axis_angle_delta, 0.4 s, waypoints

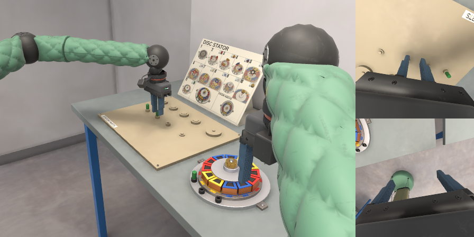R 587 -430 1125, 0 0 -100, 0 -100 0, 110. L 819 290 932, 0 0 -100, -11 99 0, 28. Camera 245 -657 1437, 52 73 -44, 82 -57 2

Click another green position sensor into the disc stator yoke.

right position: 0.0 0.1 -0.1; rotation: 0.57 0.29 0.77 0.1
left position: 3.9 14.5 0.0; rotation: 0.06 0.02 1.00 4.0
